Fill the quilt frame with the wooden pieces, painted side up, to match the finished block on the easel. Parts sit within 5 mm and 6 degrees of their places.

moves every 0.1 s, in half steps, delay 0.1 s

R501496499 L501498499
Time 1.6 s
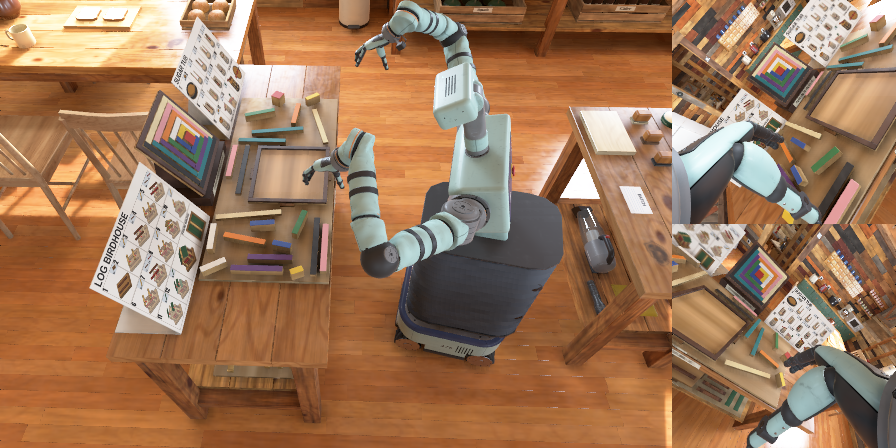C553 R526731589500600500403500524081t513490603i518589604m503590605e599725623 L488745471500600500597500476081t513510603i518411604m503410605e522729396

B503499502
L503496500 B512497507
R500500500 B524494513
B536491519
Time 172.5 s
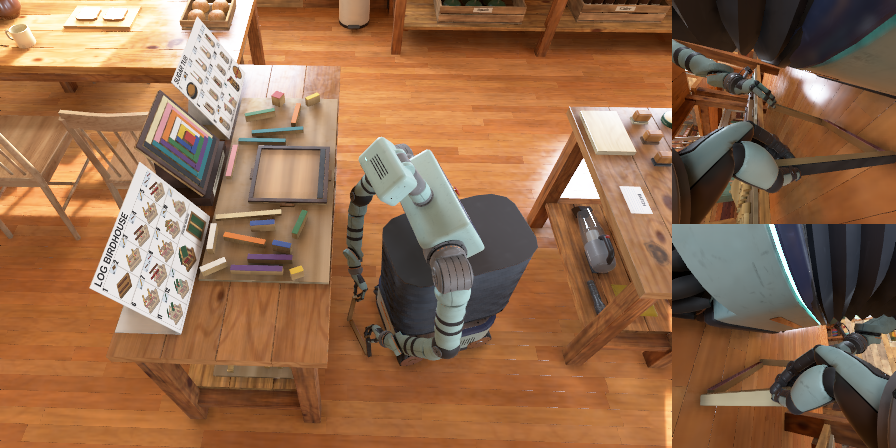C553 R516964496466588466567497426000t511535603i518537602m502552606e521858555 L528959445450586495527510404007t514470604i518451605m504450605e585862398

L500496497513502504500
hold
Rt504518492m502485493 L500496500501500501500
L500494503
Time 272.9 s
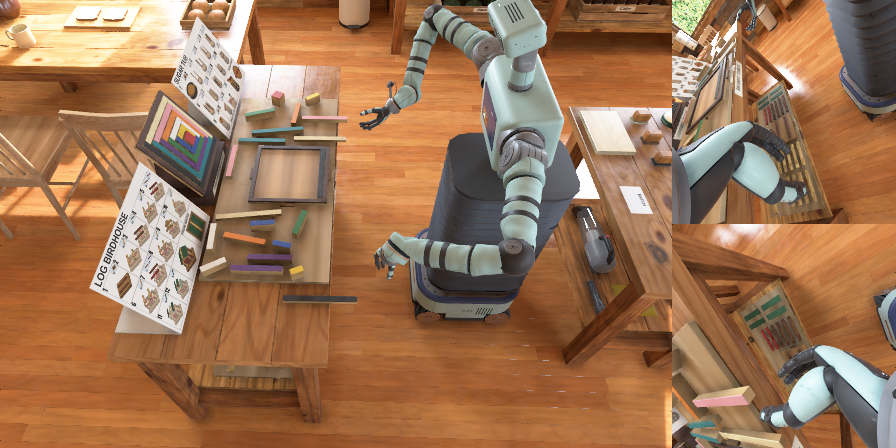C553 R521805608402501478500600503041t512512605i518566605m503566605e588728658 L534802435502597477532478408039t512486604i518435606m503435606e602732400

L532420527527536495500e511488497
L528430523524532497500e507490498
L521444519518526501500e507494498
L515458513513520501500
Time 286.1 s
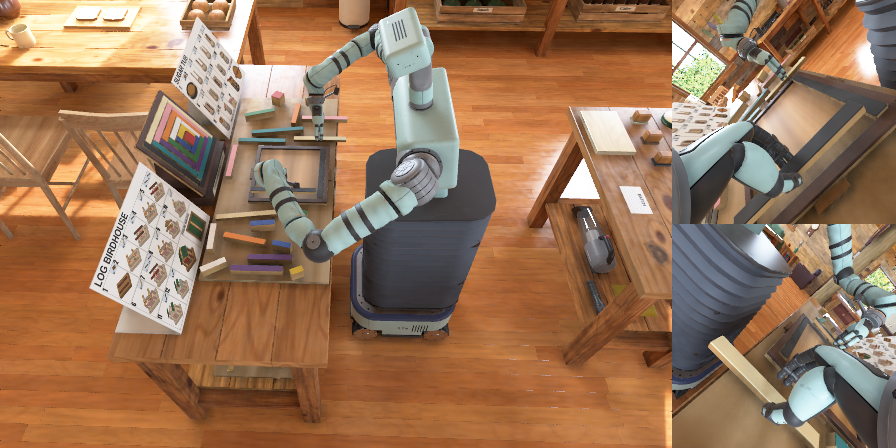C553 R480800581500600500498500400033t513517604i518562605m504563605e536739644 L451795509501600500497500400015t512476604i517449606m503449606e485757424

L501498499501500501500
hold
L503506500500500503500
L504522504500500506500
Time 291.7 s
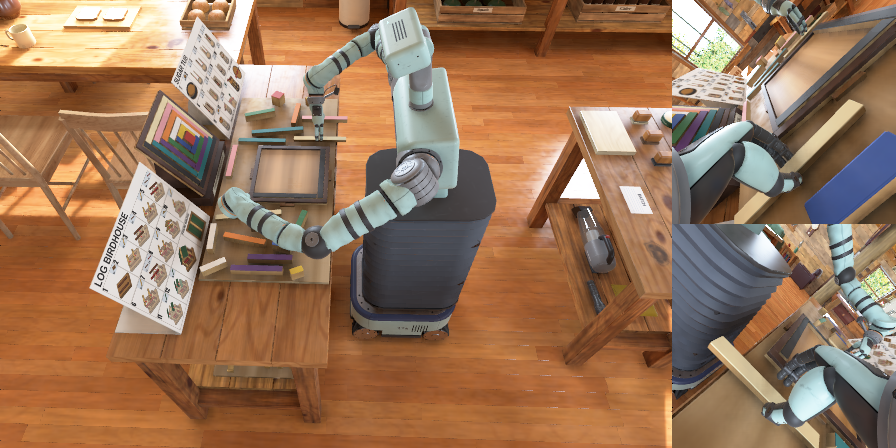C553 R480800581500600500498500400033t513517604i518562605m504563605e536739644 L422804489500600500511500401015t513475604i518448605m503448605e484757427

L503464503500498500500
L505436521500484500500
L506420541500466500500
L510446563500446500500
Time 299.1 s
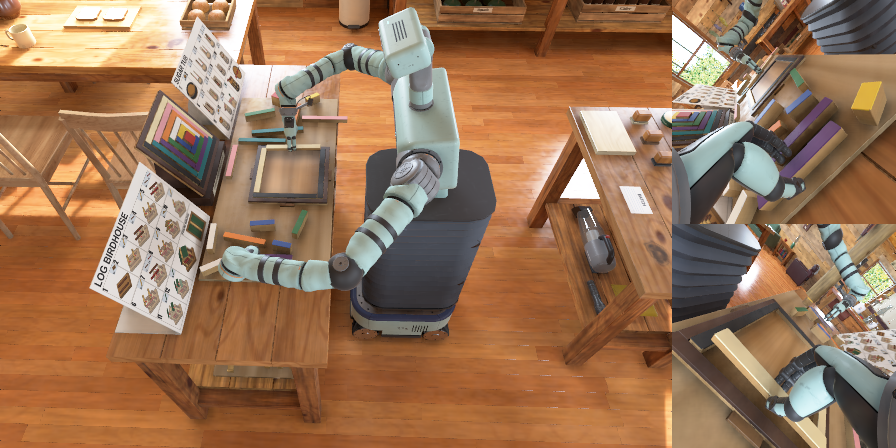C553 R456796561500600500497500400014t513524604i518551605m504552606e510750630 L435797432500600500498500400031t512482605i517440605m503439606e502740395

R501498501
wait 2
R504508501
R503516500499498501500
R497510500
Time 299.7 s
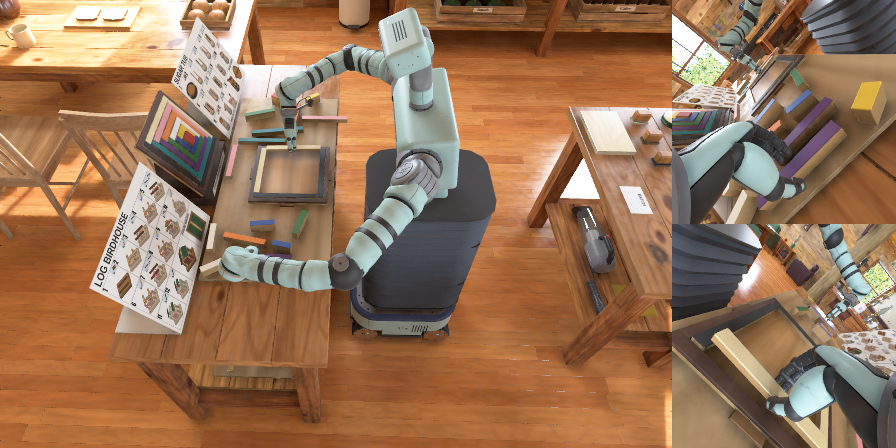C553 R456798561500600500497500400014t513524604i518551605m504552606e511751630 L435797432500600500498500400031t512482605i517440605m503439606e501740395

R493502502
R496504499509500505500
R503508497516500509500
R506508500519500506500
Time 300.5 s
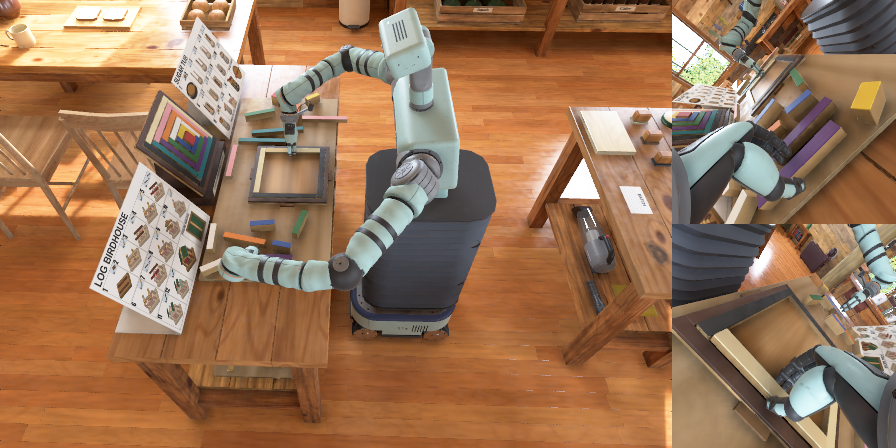C553 R455801561496599514498513401014t512525604i518552605m504552605e508750628 L435797432500600500498500400031t512482605i517440605m503439606e501740395

R503500503500500500500
Rt501512496i500493498m500494497
R502500504t500504499i500498499m500498499
R502500507t500499500i500501500m500501500
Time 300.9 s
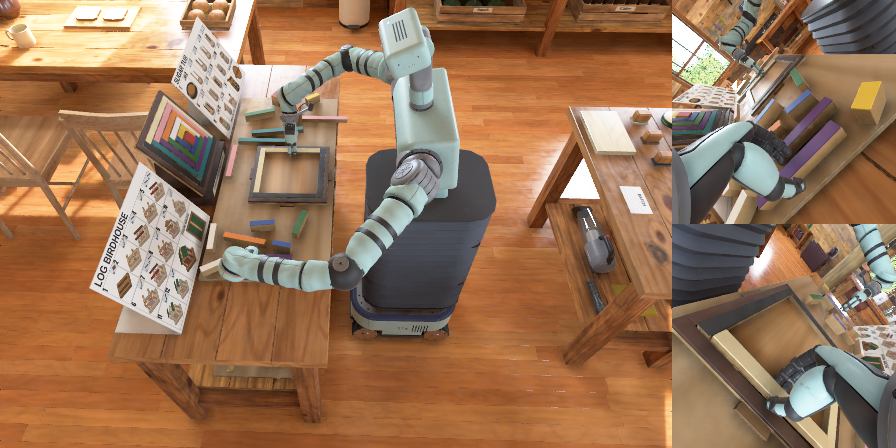C553 R456801561496599514498514401015t512525604i518552605m504552605e508750628 L435797432500600500498500400031t512482605i517440605m503439606e501740395

R502500507t500499500i500501500m500501500
Rt500498500i500502500m500502500
Rt500497500i500502500m500502500
R503496503t500493500i500506500m500507500
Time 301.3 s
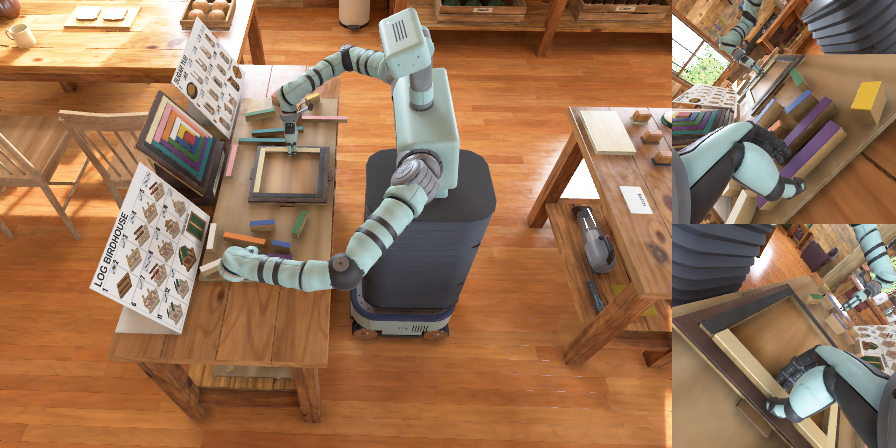C553 R456801562496599514498514401018t512524604i518554605m504555606e508750629 L435797432500600500498500400031t512482605i517440605m503439605e501740395

R503482503t500490500i500508500m500508499
R499468507t501493500
R483452531496496499500t501497500m500503500
R466448558491492498500
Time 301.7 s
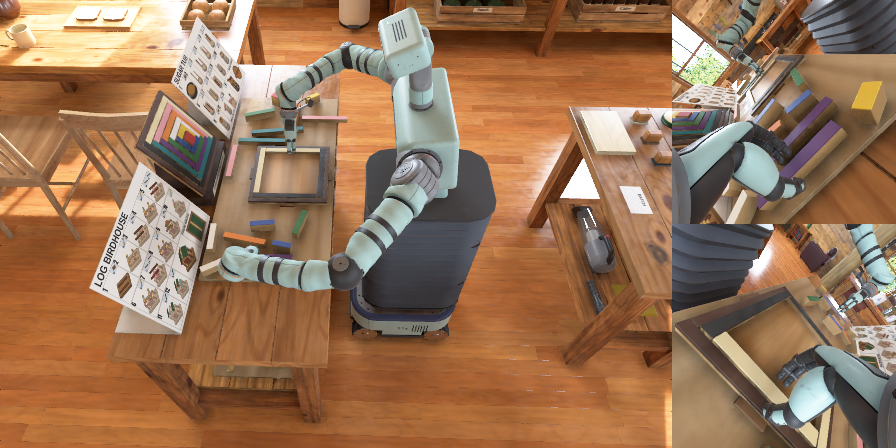C553 R455797564496599513498513401034t512515604i518562605m504562605e508748629 L435797432500600500498500400031t512482605i517440605m503439606e501740395

R445478593488488495500t500501500
R432514614484486494500
R442530599486490495500
R459532571491492498500
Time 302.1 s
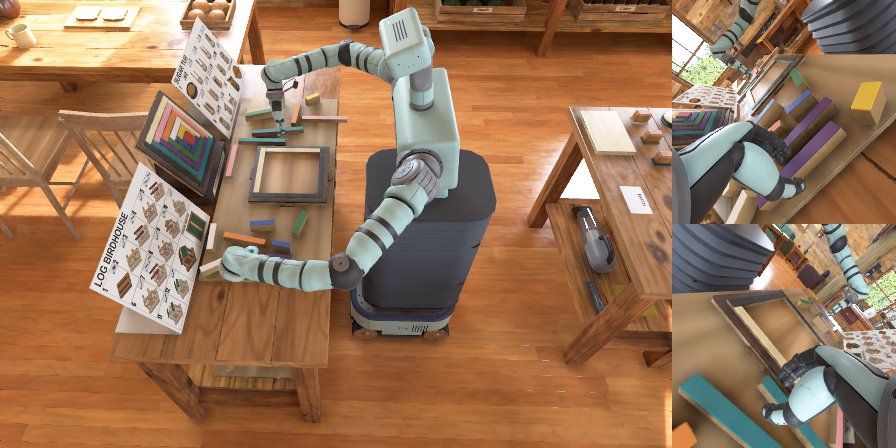C553 R442795584499600502507502400034t513516604i518563605m504562605e507746630 L435797432500600500498500400031t512482605i517440605m503439606e502740395

R480518536
hold
R503498500
hold
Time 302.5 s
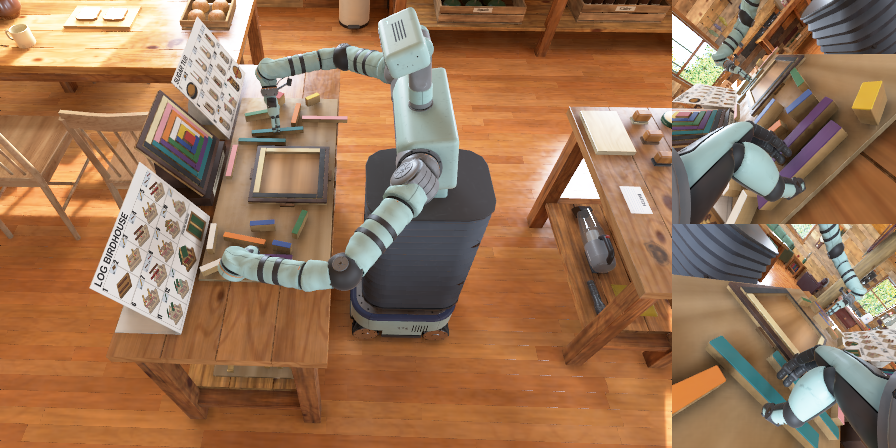C553 R438798591500600500510500401034t513516604i518563605m504562605e505748627 L435797432500600500498500400031t512482605i517440605m503439606e502740394

R501500499t500502500i500498500m500497500
R503514497t500504500i500496500m500495500
R506526497m500495500
R504518498t500504500i500496500m500495500
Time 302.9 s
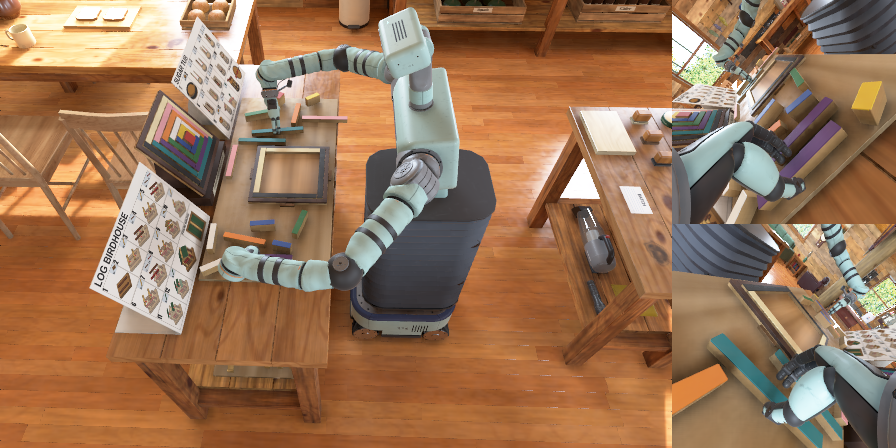C553 R439801591500600500510500401029t513518604i518560605m504559605e504749626 L435797432500600500498500400031t512482605i517440605m503439606e502740395

Rt500503500i500496500m500495500
Rt500503500i500496500m500495500
Rt500503500i500496500m500495500
Rt500503500i500496500m500495500
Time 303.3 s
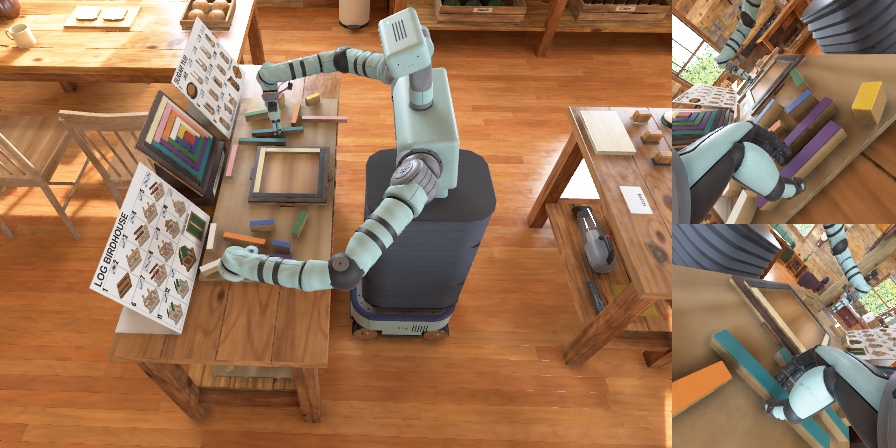C553 R439802590500600500510500401020t513522604i518556605m504554606e505750626 L435797432500600500498500400031t512482605i517440605m503439606e502740395

Rt500504500i500496500
R503498500t500499500i500496500m500500499
Ri500495500
R503496500t500504500i499499500m500497499
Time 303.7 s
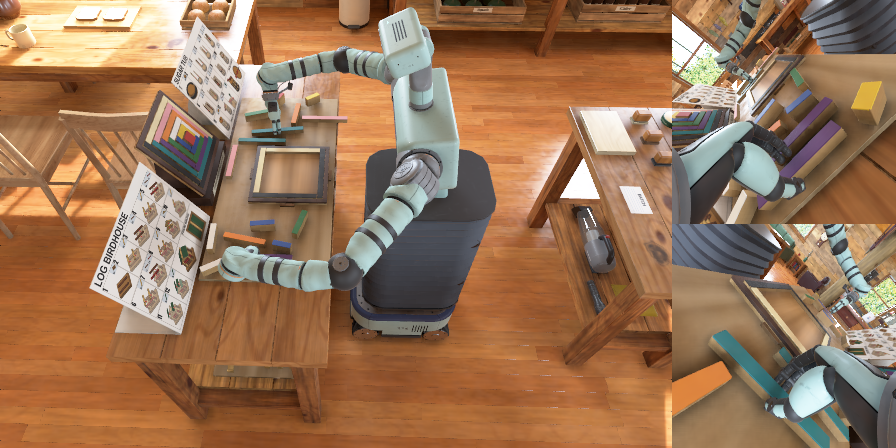C553 R439802590500600500510500401018t513522605i518552605m504552606e505750626 L435797432500600500498500400031t512482605i517440605m503439606e502740395

R503490500t501512497i499496498m500494498
R506478497500502500500t501519495i499492497m500493498
R509464487500510500500t501519494i500490496m500493497
R525438463500532500500
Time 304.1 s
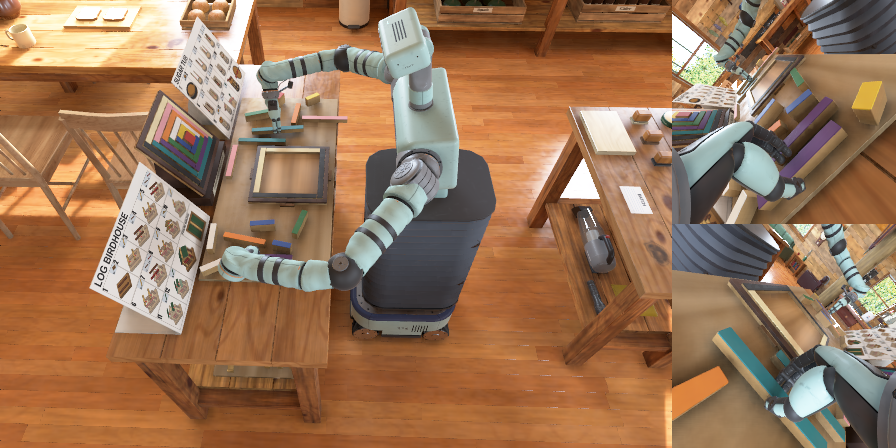C553 R439800590500600500508500400015t513524604i517551605m503551605e505749627 L435797432500600500498500400031t512482605i517440605m503439606e502740395

R543422441500552500500i499489496m500492497
R553446430500562500500
R555480425500566500500
R554496422499568499500
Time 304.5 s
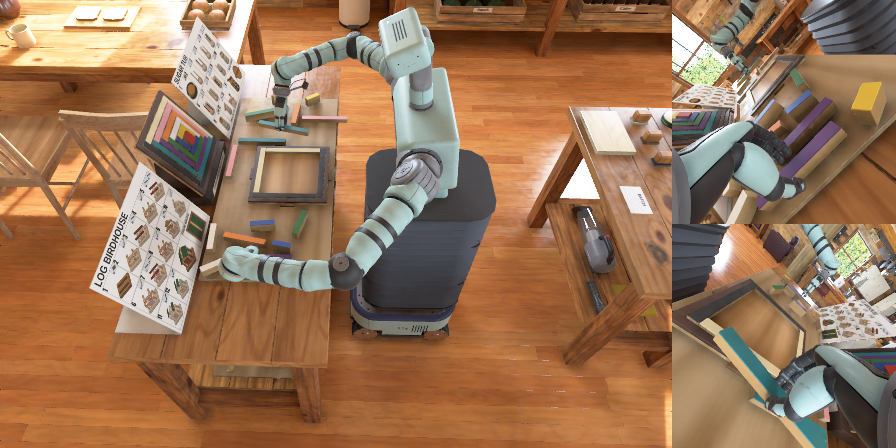C553 R448788577500600502469502405014t513524604i517551605m503550605e514742635 L435797432500600500498500400031t512482605i517440605m503439606e502740394

R554498420497568500500
R557498419497566500500
R556498421497566500500
R554496420497568500500
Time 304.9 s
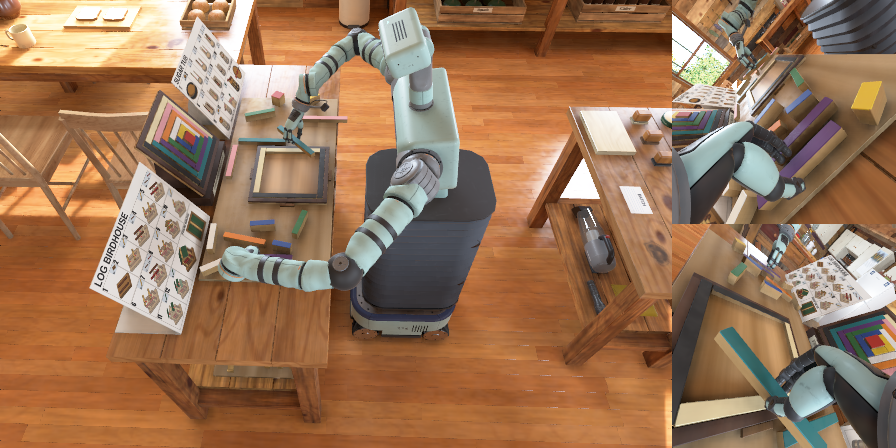C553 R460788559501600502426502433014t513524604i517551605m503550605e517739637 L435797432500600500498500400031t512482605i517440605m503439606e501740395

R554498422499570501500
R553508424500570500500
R550518424500568500500
R541524437501554501500
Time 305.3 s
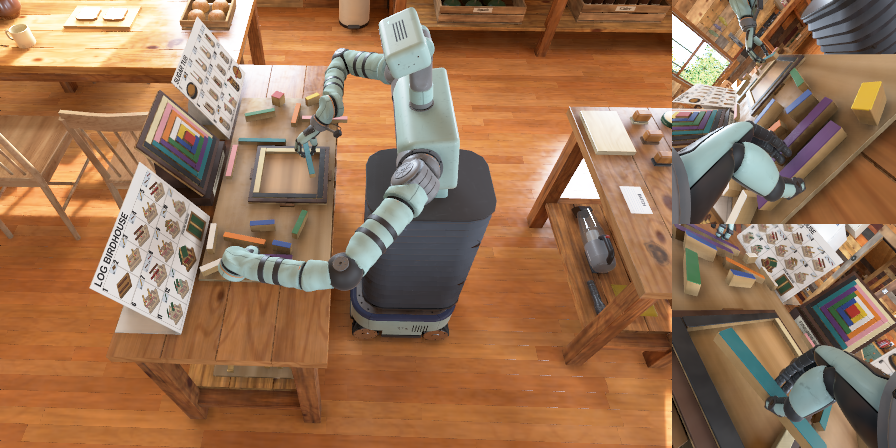C553 R471790542501600500402501479014t513524604i517551605m503550605e503751624 L435797432500600500498500400031t512482605i517440605m503439606e501740395

R531526458501536501500
R519516479500518500500
R507504495500506500500t500518494
hold
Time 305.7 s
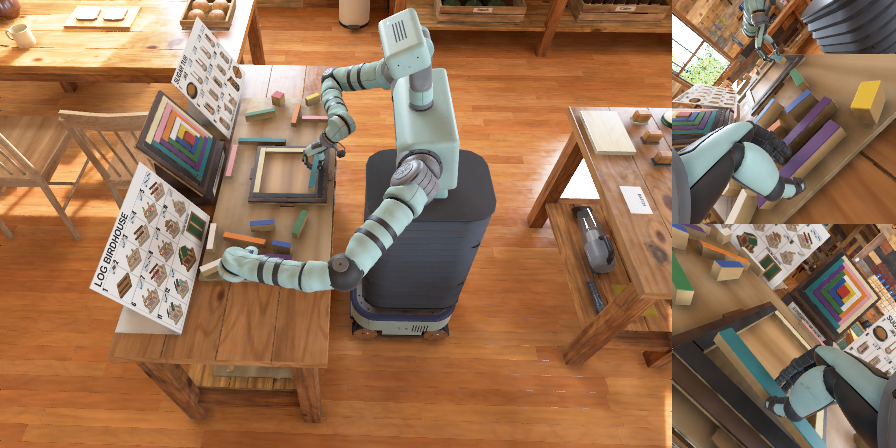C553 R476794533500600500400500503014t513524604i517551605m503550605e494760608 L435797432500600500498500400031t512482605i517440605m503439606e501740395

hold
R499504501501490501500
R496510502503484503500
R499510501499488501500
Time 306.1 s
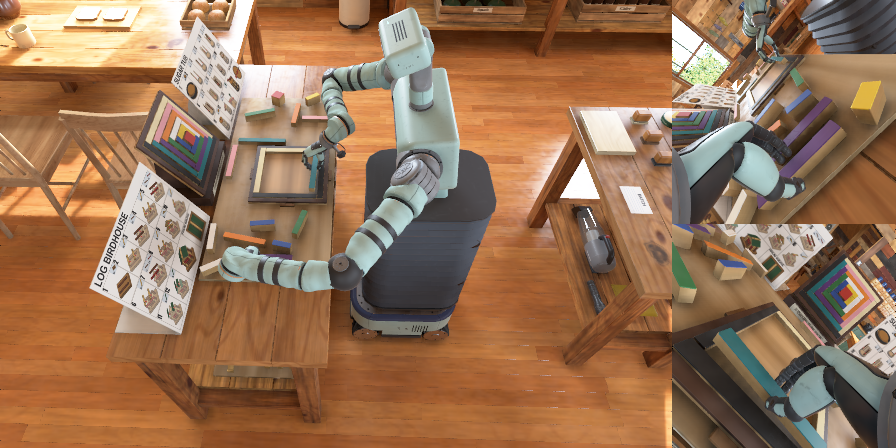C553 R475796534499600501400499498014t513524604i517551605m503550605e495760608 L435797432500600500498500400031t512482605i517440605m503439606e501740395

R502506504
R503502508497500500500
R503500508t499517495i501490497
R502502504504500493500
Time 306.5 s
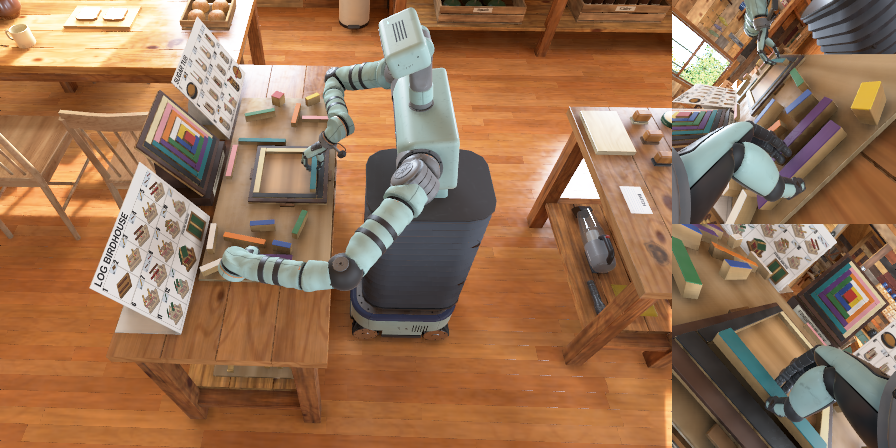C553 R475797535499600499400499495014t513524604i517551605m503550605e497761611 L435797432500600500498500400031t512482605i517440605m503439606e501740395

R499508499509500484500
R500510497506500481500
R503508500501500484500
R503502500500500492500
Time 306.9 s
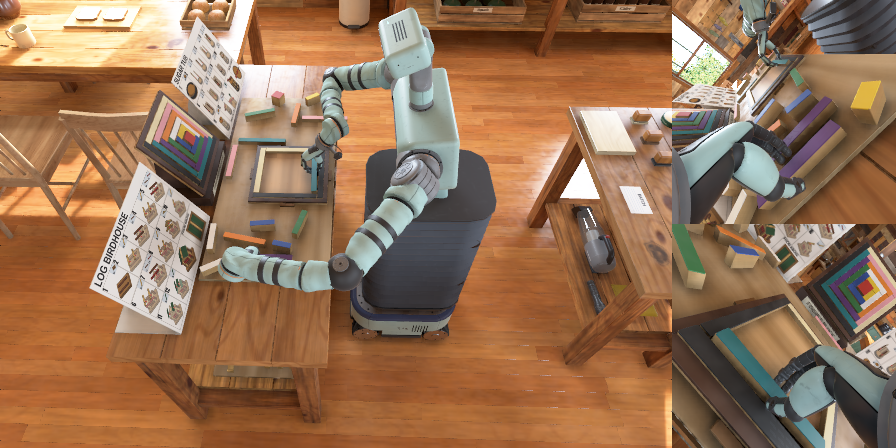C553 R475800534510599503401510495014t512524605i519551605m503550605e495760609 L435797432500600500498500400031t512482605i517440605m503439605e501740395

R504500501
hold
hold
R507500501t500513496i499493497m501494497
R510500501t500505499i500498499m500498499
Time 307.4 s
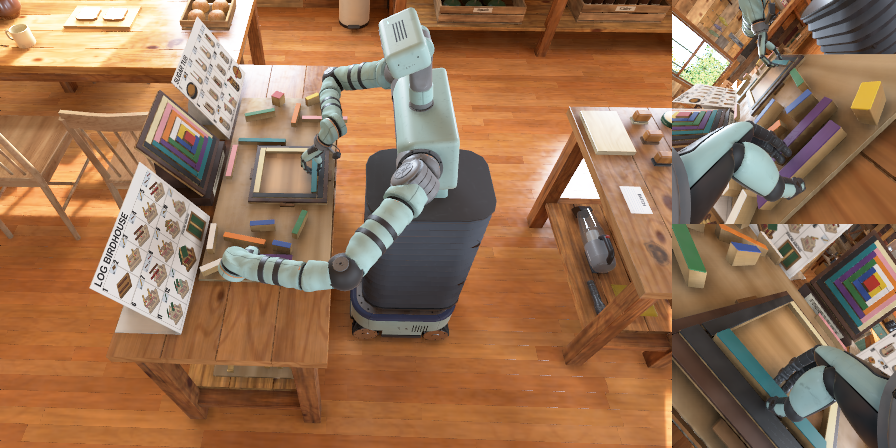C553 R475800534513599503401513495014t512524605i519551605m503550605e495760609 L435797432500600500498500400031t512482605i517440605m503439606e501740395

Rt500499500i500501500m500501500
Rt500498500m500501500
R506498500t500497500i500501500m500501500
R504494501t500497500i500502500m500502500
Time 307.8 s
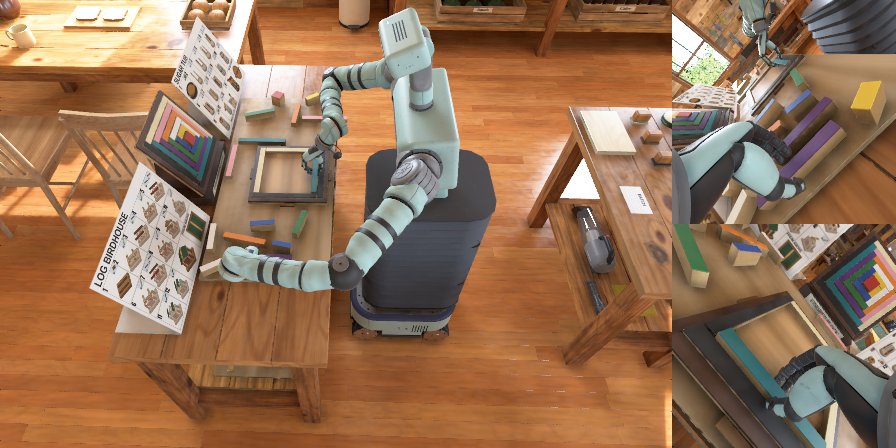C553 R476800534513599503401513495017t513523604i519553606m503552606e495760609 L435797432500600500498500400031t512482605i517440605m503439605e501740395

R503482503t500494500i500506500m500507500
R500468503t500493500i500509500m500510500
R488458510500496500500t500496500
R471456523499494501500i499505500
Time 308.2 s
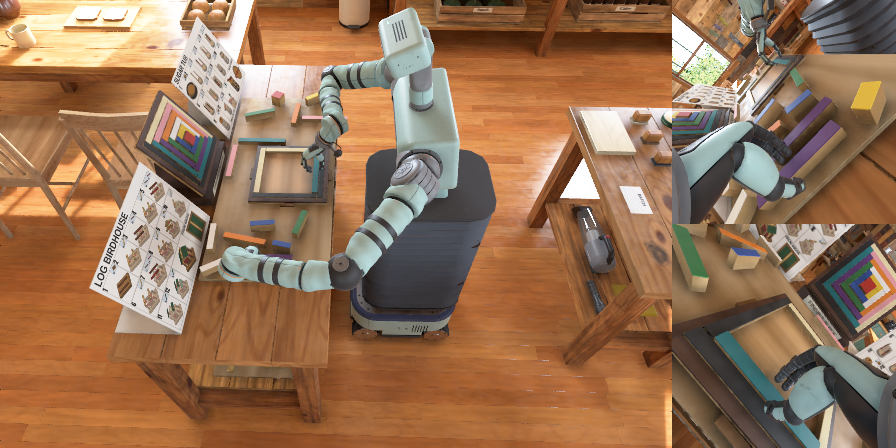C553 R476796534513599503401513495028t513518604i519558606m503558606e493757609 L435797432500600500498500400031t512482605i517440605m503439605e501740395

R455472535496488502500i499502500
R443490545497482503500e538504548
R437496548496478504500
R437498548496472504500
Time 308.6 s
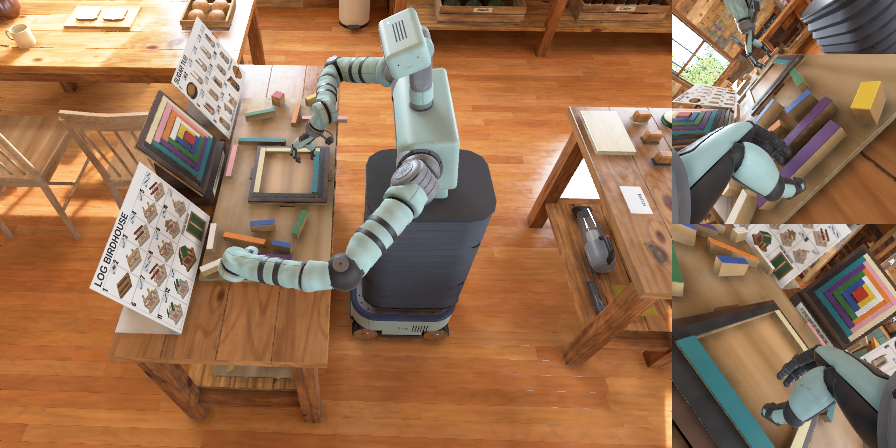C553 R466791541511599503402512486034t513516604i518563605m503563606e498754617 L435797432500600500498500400031t512482605i517440605m503439605e501740395

R437498548496466504500
R437498548496462504500
R437498548495458506500
R437498548495454506500
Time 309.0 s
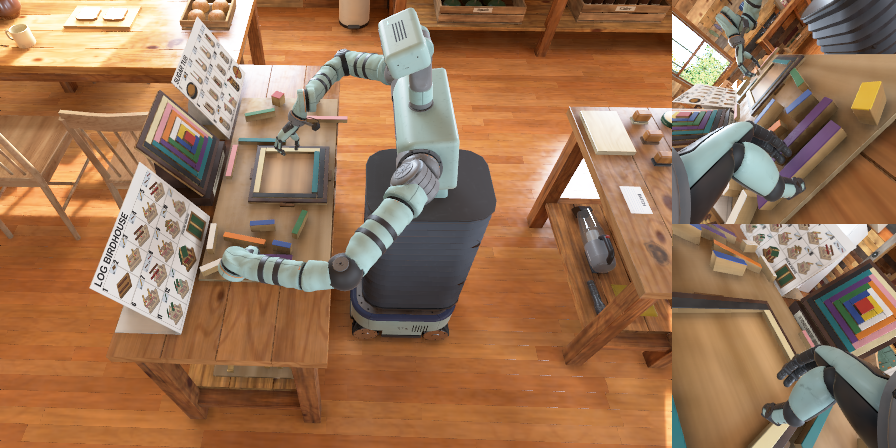C553 R452791552509600503408509461034t513516604i518563605m503563606e505752625 L435797432500600500498500400031t512482605i517440605m503439606e502740394

R436498547496448504500
R436496547496444504500
R437498548496438504500e478508477
R437500548497434506500
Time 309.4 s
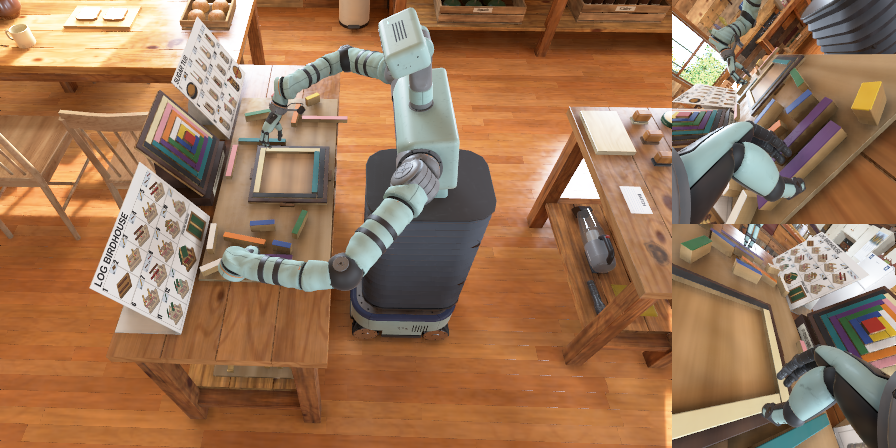C553 R437791562505600502430505429034t513516604i518563605m503563606e506750627 L435797432500600500498500400031t512482605i517440605m503439605e502740394

R436512547497428506500
R437524545499426504500
R452530535499438504500
R469528523500454506500
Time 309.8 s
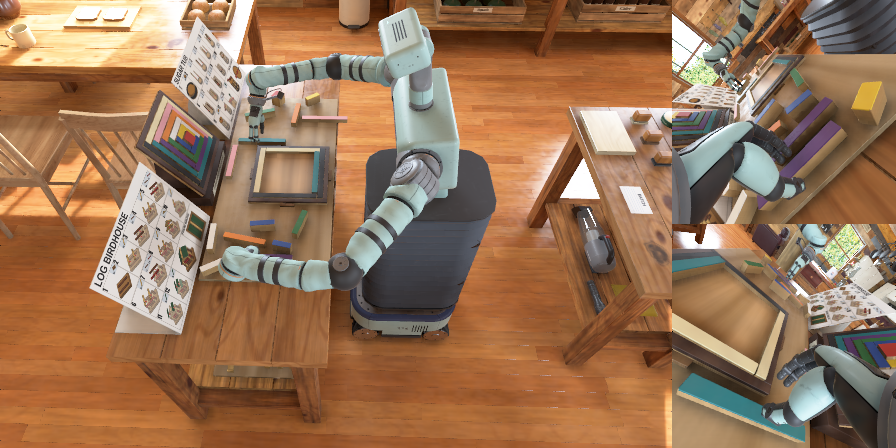C553 R423794573502600500476501403034t513516604i518563605m503563606e495751615 L435797432500600500498500400031t512482605i517440605m503439606e502740394

R486516512502476504500
hold
hold
R504498501503500500500
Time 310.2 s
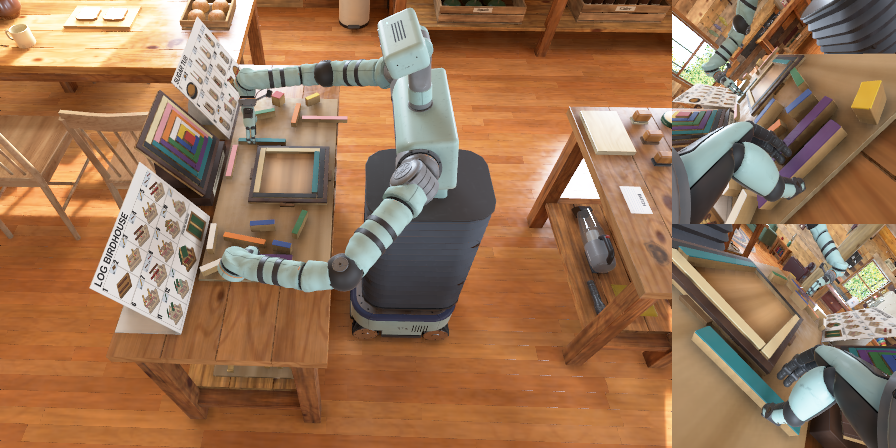C553 R418798576500600499497499400034t513516604i518563605m503563606e488750606 L435797432500600500498500400031t512482605i517440605m503439606e502740394

hold
hold
R503512503t500503500i500497500m500496500
R504526504t500505500i500495500m500494500
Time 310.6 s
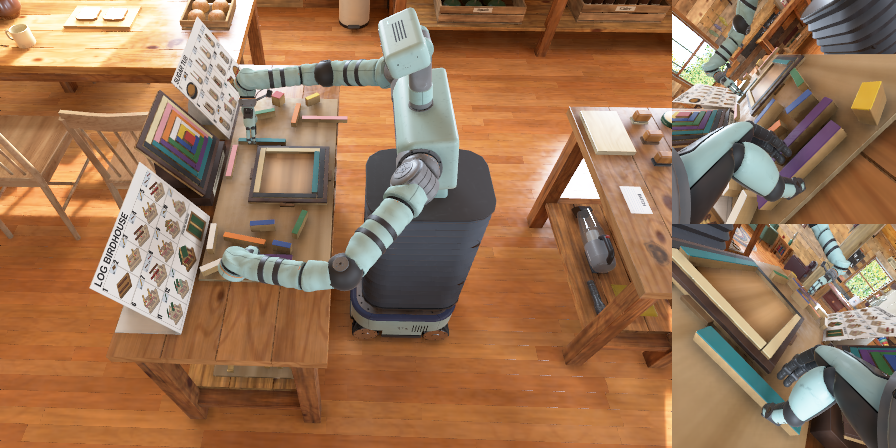C553 R418798576500600500497500400034t513516604i518563605m503563606e488750606 L435797432500600500498500400031t512482605i517440605m503439606e502740394

R504518501t500505500i500495500m500494500
Rt500505500i500494500m500494499
R504498501t500504500i500494500m500494499
Rt500504500i500494500m500494500
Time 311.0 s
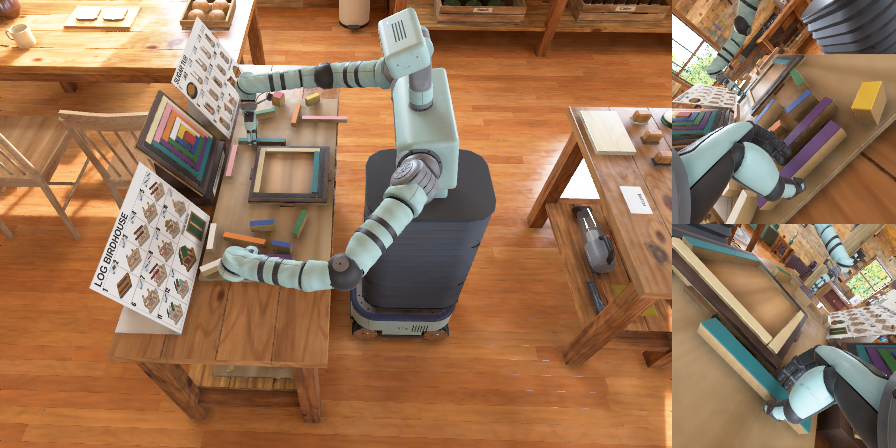C553 R418802577500600500497500400023t513521604i518557606m503556606e488752604 L435797432500600500498500400031t512482605i517440605m503439606e502740394

Rt500504500i500494500m500495500
Rt500499500i500494500m501500500
Rt500504499i500497499m501498499
Rt501511497i500494497m500497498
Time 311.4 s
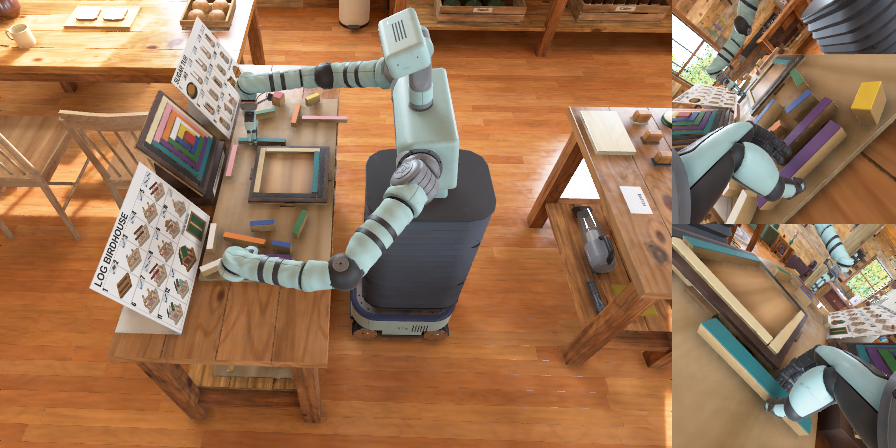C553 R418803577500600500497500400017t513522605i518552606m503552606e488752605 L435797432500600500498500400031t512482605i517440605m503439606e502740394

R503494500t502519494i500491496m500494498
R503490500t502519494i499490496m500494498
R503478500i499489496
R506464497
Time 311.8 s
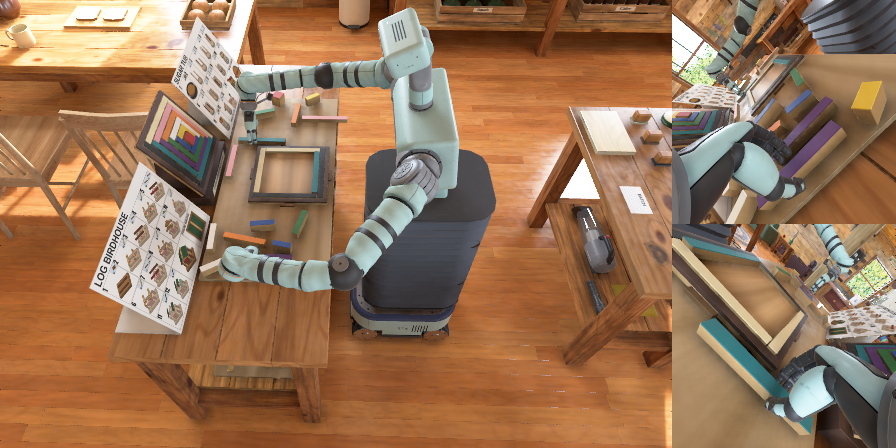C553 R418802577500600500497500400015t513524604i518551605m503552605e488752605 L435797432500600500498500400031t512482605i517440605m503439606e502740394

R514438475
R525420449
R537444420
R548478397
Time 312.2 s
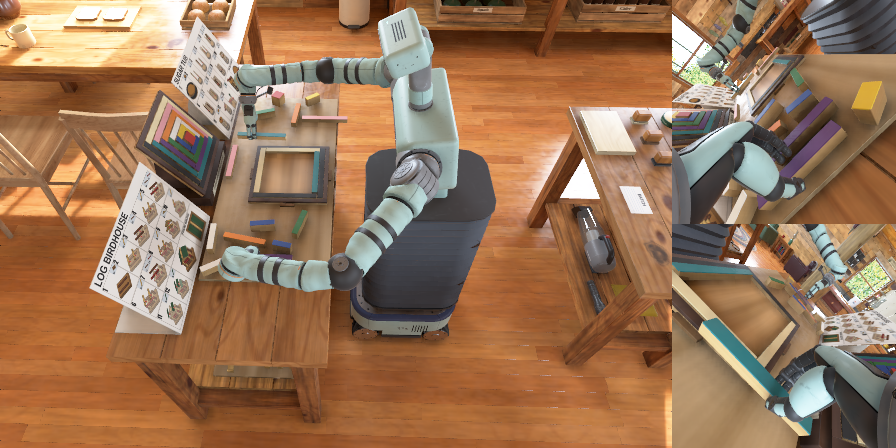C553 R420790571500600501497501400015t513524604i517551605m503551605e490749609 L435797432500600500498500400031t512482605i517440605m503439606e502740394

R550494389
R549498387
R550498386
R551496387
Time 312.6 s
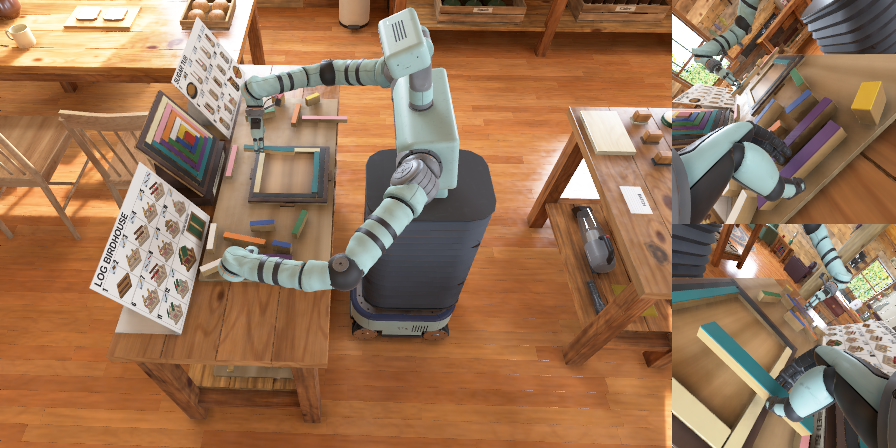C553 R430788547500600501497501400015t513524604i517551605m503551605e490752608 L435797432500600500498500400031t512482605i517440605m503439605e502740394

R551498387
R549504393
R540516415
R527524441
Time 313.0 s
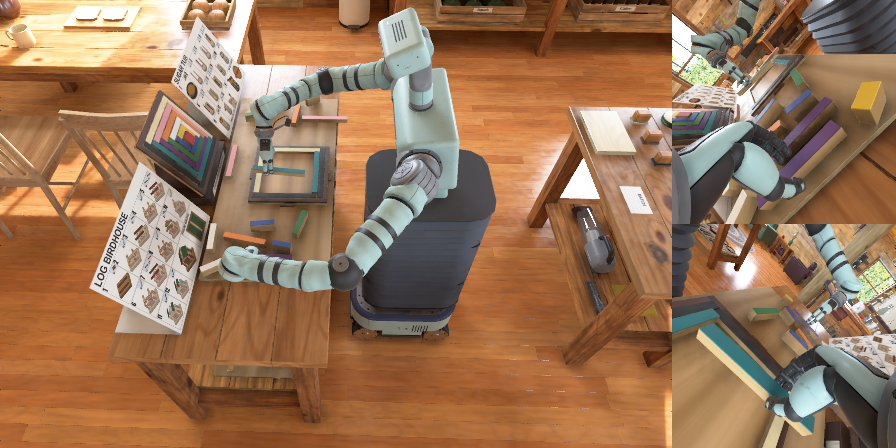C553 R441788522500600501497501400015t513524604i517551605m503551605e487755599 L435797432500600500498500400031t512482605i517440605m503439605e502740394

R516516471
hold
hold
L503496503
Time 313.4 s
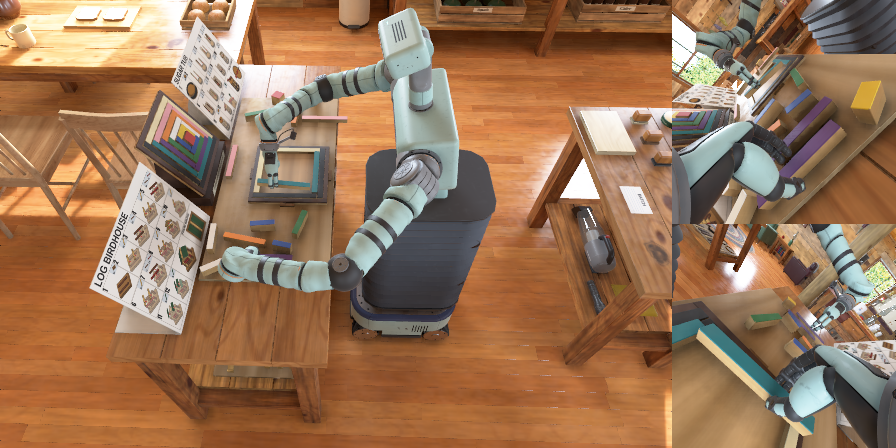C553 R444792514500600501497501400015t513524604i517551605m503551605e486757594 L435797432500600500498500400031t512482605i517440605m503439606e502740394

hold
Rt501517494m500493497
R501506501497498497500
R501524501495496490500
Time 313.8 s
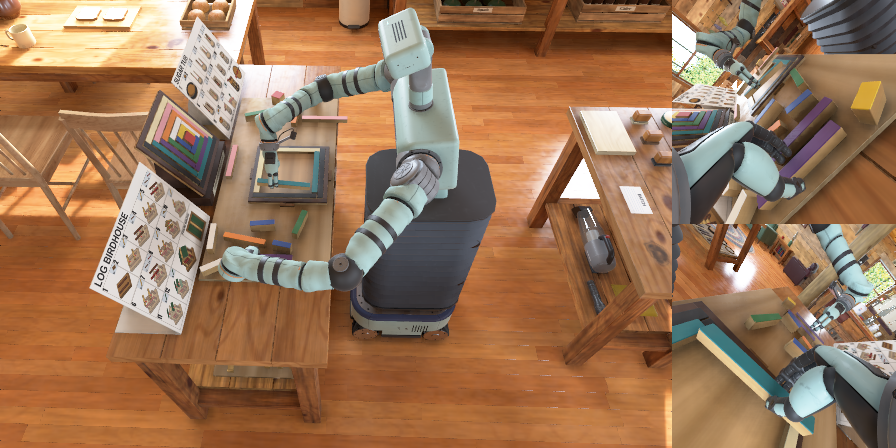C553 R444792514500600500497500400014t513524604i517551605m503551605e486757594 L435797432500600500498500400031t512482605i517440605m503439606e502740394

R504526501497496489500
R509510502
R509502502496500499500
R503506506487500496500
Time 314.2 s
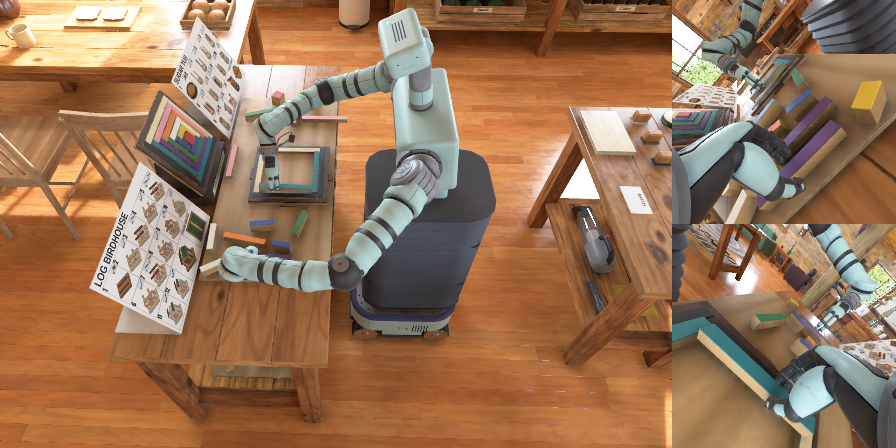C553 R445797514506600498499498400014t513524604i517551605m503551605e487760593 L435797432500600500498500400031t512482605i517440605m503439606e502740394

R500510506483500495500
R499512501481500497500
R499510499487500499500
R500504500494500500500
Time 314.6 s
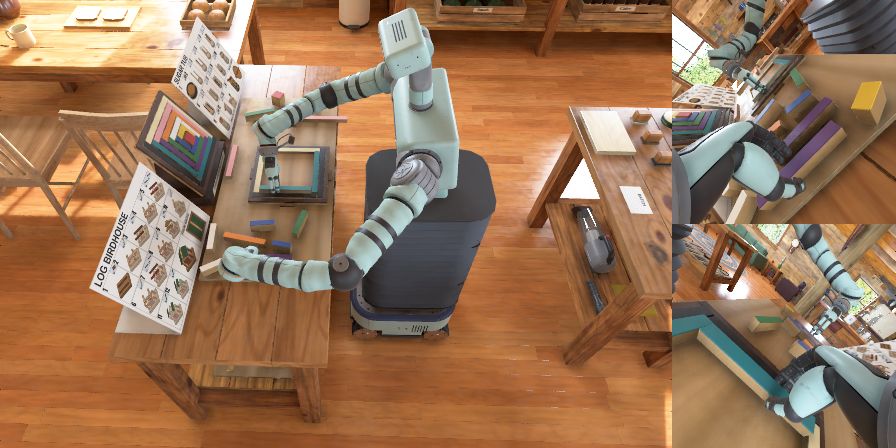C553 R445800513509599486499486401014t513524604i517551605m503551605e490765594 L435797432500600500498500400031t512482605i517440605m503439606e502740394

hold
hold
R501488501
R503474503t500517495
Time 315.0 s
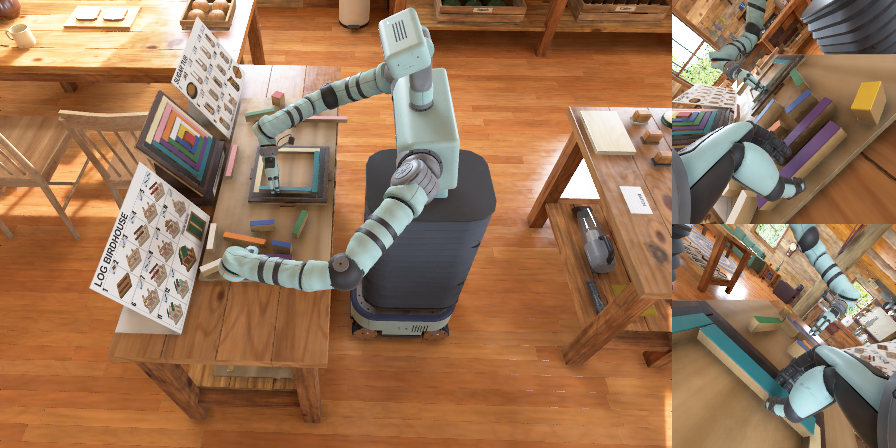C553 R444800513509598484499484401014t513524604i517551605m503551605e491766593 L435797432500600500498500400031t512482605i517440605m503439605e502740395

R503468503
R503470503
R503480503
hold
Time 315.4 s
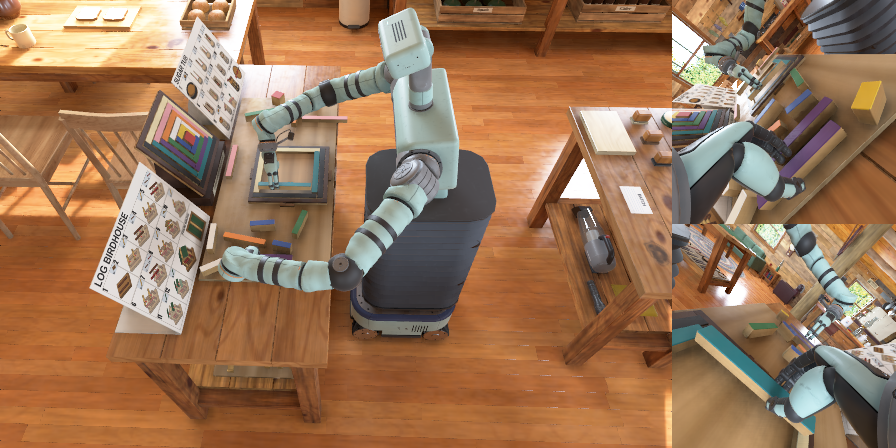C553 R444794513509598485499485401015t512524604i517551605m503551605e489763595 L435797432500600500498500400031t512482605i517440605m503439606e502740394

hold
hold
R499504501514502499500
R497512500528502499500
R499510499521502500500
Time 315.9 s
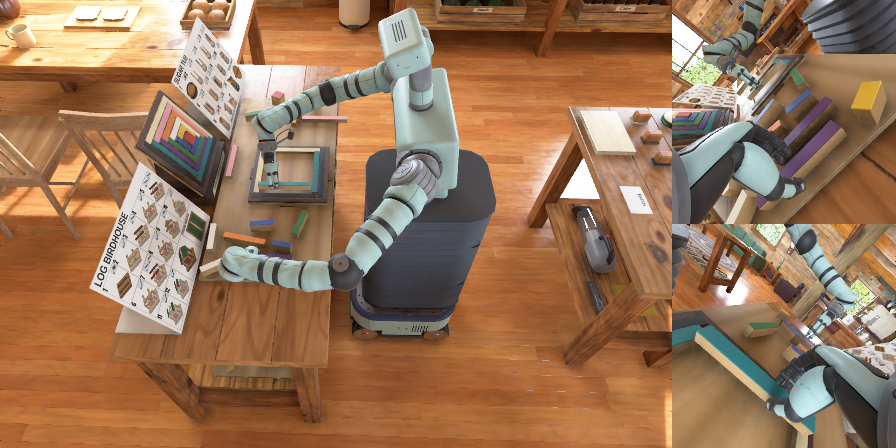C553 R444795514509599489499489401015t512524604i517551605m503551605e488761594 L435797432500600500498500400031t512482605i517440605m503439605e502740394

R503506500509500502500
R510502501
R511498502499500501500
R507502504491500498500
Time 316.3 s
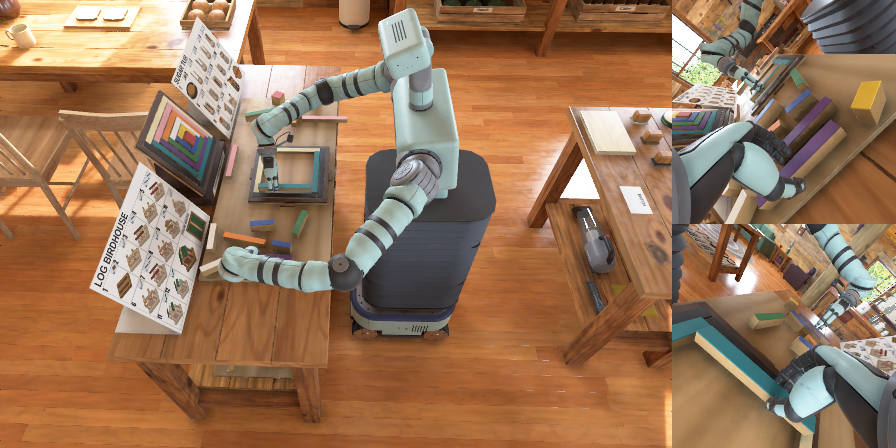C553 R444797514509600499498499400014t512524604i517551605m503551605e486759592 L435797432500600500498500400031t512482605i517440605m503439606e502740394

R502508504484500494500
R499512501480500495500
R499512499483500498500
R501508501492500500500
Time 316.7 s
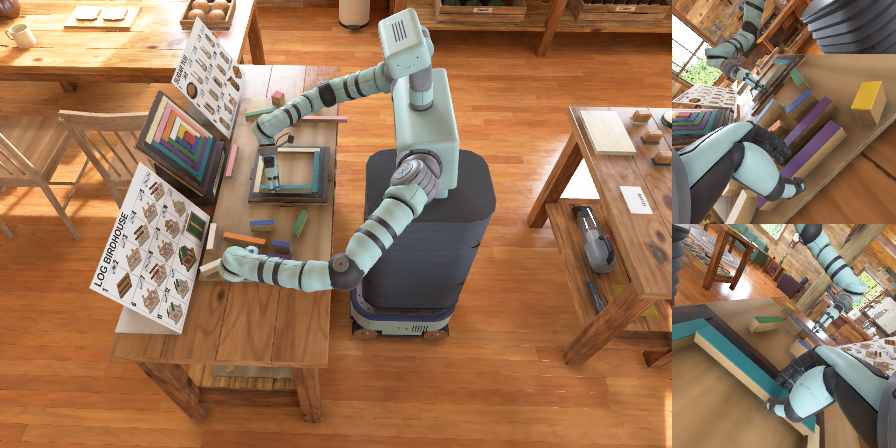C553 R445799513511599489498489401014t512524604i517551605m503551605e489763593 L435797432500600500498500400031t512482605i517440605m503439606e502740394

hold
Rt501519494i500491497
hold
R501500501t501514496i500493498m501496499
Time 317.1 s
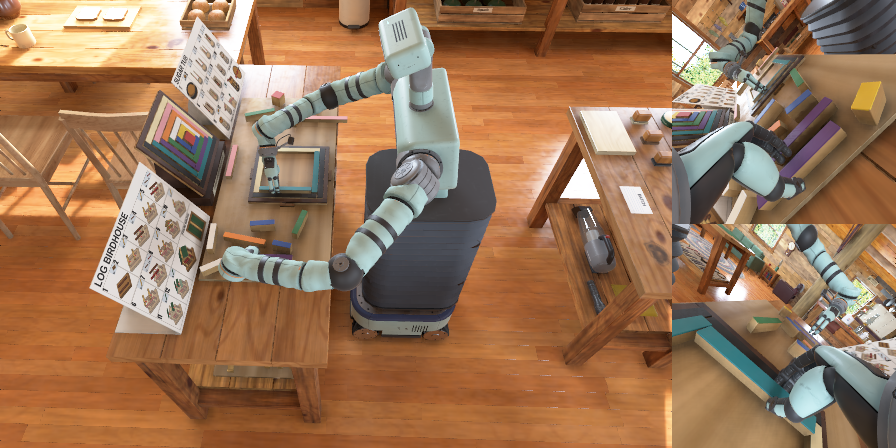C553 R445800513511598485498485401014t512523604i518550605m503550604e490765593 L435797432500600500498500400031t512482605i517440605m503439606e502740394

R501500499t500505499i500498499m500499499
R501500493t500499500i499500500m500501500
Rt500499500i499502500
Rt500499500i500504501m500503501
Rm500504501
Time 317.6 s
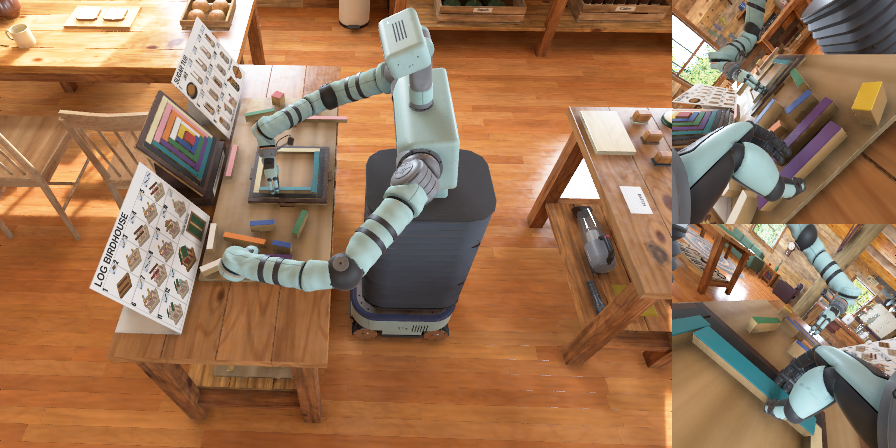C553 R444800513511598485498485401017t512520605i517550605m503550604e490765592 L435797432500600500498500400031t512482605i517440605m503439606e501740395

R503496500t500496499i500509500m500510501
R503484500t500494499i500513500m500515501
R504470504i500510500m500516502
R514456529t501498500i500505500m500506501
